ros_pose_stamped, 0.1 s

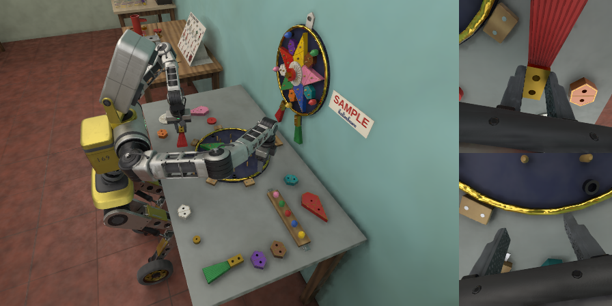R 553 -227 63, 0 0 -100, 74 68 0, 70. L 268 117 73, 4 16 -99, -98 22 0, 25. Base. Camera 133 -909 900, 25 67 -70, 93 -36 0
right_pose: {position: {x: 0.5530, y: -0.2269, z: 0.0631}, orientation: {x: 0.402, y: 0.915, z: 0.002, w: 0.001}}
right_gripper: {position: 0.0701}
left_pose: {position: {x: 0.2683, y: 0.1174, z: 0.0734}, orientation: {x: -0.623, y: 0.778, z: 0.051, w: 0.066}}
left_gripper: {position: 0.0254}
base: {forward: 0.0000, left: 0.0000, turn_left: 0.000}

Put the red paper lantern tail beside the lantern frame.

right_pose: {position: {x: 0.5497, y: -0.2716, z: 0.0631}, orientation: {x: 0.503, y: 0.864, z: -0.002, w: 0.001}}
left_pose: {position: {x: 0.2669, y: 0.0882, z: 0.0734}, orientation: {x: -0.436, y: 0.896, z: 0.033, w: 0.071}}
left_gripper: {position: 0.0234}
base: {forward: -0.0001, left: 0.0000, turn_left: 0.000}
